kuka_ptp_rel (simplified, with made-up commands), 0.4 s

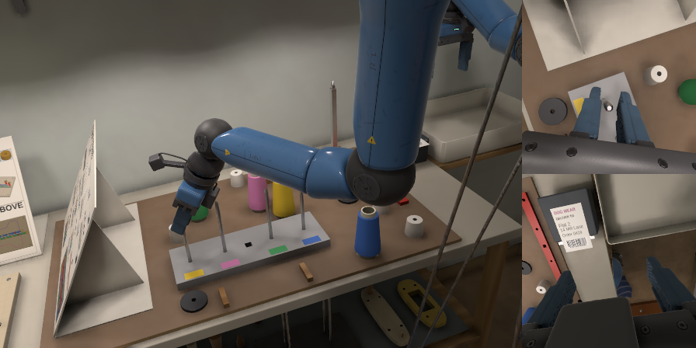R joints 4 26 88 0 -114 -4, 578 -251 272, 0 0 -100, 0 -100 0, 94. L joints 36 -3 98 -12 -69 -154, 402 506 135, 23 41 -88, 87 -49 0, 23. Torso joints 845. Base. Camera -410 529 694, 84 -21 -51, -30 -95 -10

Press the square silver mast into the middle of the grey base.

R: PTP_REL {A1 -0.03, A2 0.08, A3 -0.16, A4 -0.01, A5 0.05, A6 0.02}
L: PTP_REL {A1 -4.75, A2 3.63, A3 9.33, A4 -2.53, A5 -16.47, A6 6.57}
